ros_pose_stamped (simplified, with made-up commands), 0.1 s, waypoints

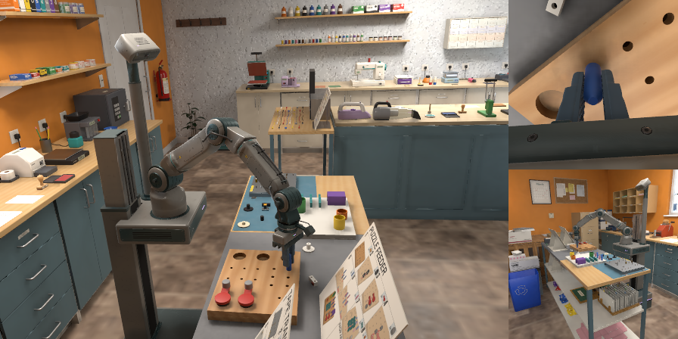R 566 -350 68, 0 0 -100, -56 -83 0, 16. Base. Camera 593 -1512 814, -10 94 -34, 99 9 -4
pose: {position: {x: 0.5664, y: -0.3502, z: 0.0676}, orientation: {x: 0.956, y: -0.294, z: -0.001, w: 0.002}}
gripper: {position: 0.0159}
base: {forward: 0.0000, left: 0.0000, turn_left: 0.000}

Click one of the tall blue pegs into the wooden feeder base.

pose: {position: {x: 0.5663, y: -0.3501, z: 0.0676}, orientation: {x: 0.956, y: -0.294, z: -0.002, w: 0.002}}
gripper: {position: 0.0299}
base: {forward: 0.0001, left: -0.0001, turn_left: 0.000}
